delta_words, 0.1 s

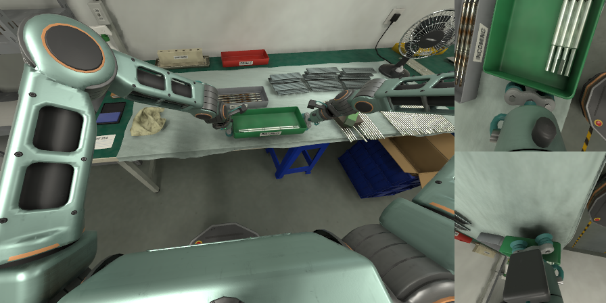R 340 516 493, -38 86 34, 10 40 -91, 40. L 13 515 461, 28 86 41, 10 40 -91, 40. Camera 554, 0 84 55, 100 0 0

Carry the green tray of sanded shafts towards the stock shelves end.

R left 33 up 6 away 3 tipaway 0 L left 4 up 6 away 3 tipaway 0
